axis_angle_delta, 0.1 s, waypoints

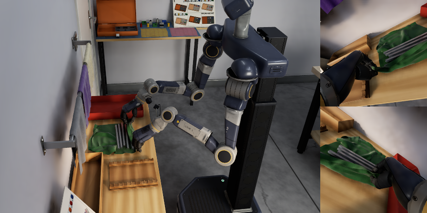R 543 -101 36, 7 14 -99, 100 6 8, 0, tips 14 44 121, 21 55 125, 4 53 123, -13 61 121, -28 53 109. L 504 115 54, 14 -13 -98, -98 -18 -11, 0, tips 14 -41 125, 22 -51 126, 4 -48 125, -12 -47 121, -28 -49 109. Base. Camera 557 1322 1057, -11 -83 -54, -99 12 1

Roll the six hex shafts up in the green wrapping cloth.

right position: -0.5 -0.1 1.4; rotation: 0.78 -0.47 -0.42 1.2; thumb: 0.3 1.3 -0.6; index: -0.1 -1.0 -0.4; middle: 0.0 -0.2 0.0; ring: 0.0 -0.1 0.0; little: 0.0 -0.1 0.0
left position: 0.7 0.1 0.7; rotation: -0.18 0.13 -0.98 2.6; thumb: 0.3 -1.3 -0.5; index: -0.2 0.9 -0.3; middle: 0.0 0.2 -0.1; ring: 0.0 -0.1 0.0; little: 0.0 0.0 0.0
base: 0.0 0.0 0.0
